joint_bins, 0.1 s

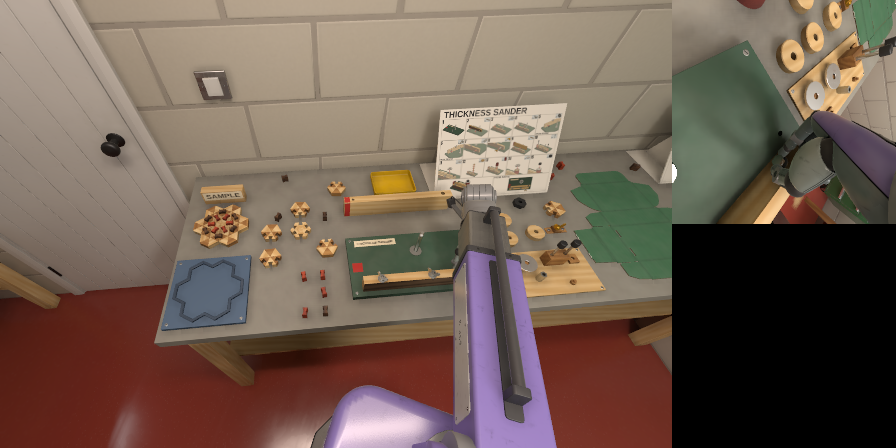R joints -4 81 95 -15 -97 59, 554 9 49, -55 27 -79, 31 -81 -49, 0, tips 15 34 121, 16 62 122, 6 35 85, -8 31 76, -18 32 68. Torso joints 697. Base. Camera 27 196 829, 57 20 -80, 33 -94 0

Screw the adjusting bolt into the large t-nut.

116 124 122 100 131 149 0 128 128 128 129 128 128 127 127 127 128 128 127 128 128 127 128 128 128 128
